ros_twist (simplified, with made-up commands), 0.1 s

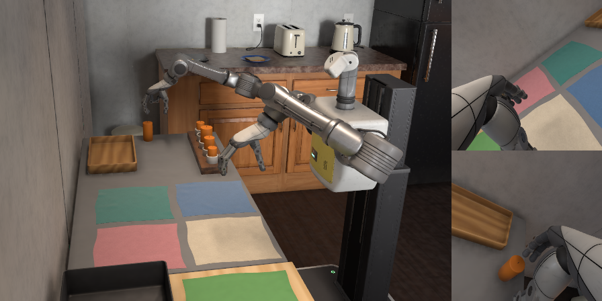R 674 -584 140, -1 1 -100, 95 -33 -1, 62, tips 12 12 134, 26 90 136, 7 90 135, -11 44 71. L 493 259 224, 0 0 -100, -100 0 0, 104, tips 9 10 133, 25 -112 135, 7 -113 135, -11 -113 131. Base. Camera 862 1626 853, -21 -90 -38, -98 22 3

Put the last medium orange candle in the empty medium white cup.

right_twist: {linear: {x: 0.093, y: -0.015, z: -0.095}, angular: {x: 0.03, y: 0.00, z: -0.04}}
right_gripper: {position: 0.062}
right_thumb: {thumb_x: 0.000, thumb_y: 0.000, thumb_z: 0.000}
right_index: {index_x: 0.000, index_y: 0.000, index_z: 0.000}
right_middle: {middle_x: 0.000, middle_y: 0.000, middle_z: 0.000}
right_ring: {ring_x: 0.000, ring_y: 0.000, ring_z: 0.000}
left_twist: {linear: {x: 0.001, y: 0.003, z: -0.001}, angular: {x: 0.00, y: 0.00, z: 0.00}}
left_gripper: {position: 0.104}
left_thumb: {thumb_x: 0.000, thumb_y: 0.000, thumb_z: 0.000}
left_index: {index_x: 0.000, index_y: 0.000, index_z: 0.000}
left_middle: {middle_x: 0.000, middle_y: 0.000, middle_z: 0.000}
left_ring: {ring_x: 0.000, ring_y: 0.000, ring_z: 0.000}
cmd_vel: {linear: {x: 0.000, y: 0.000}, angular: {z: 0.00}}
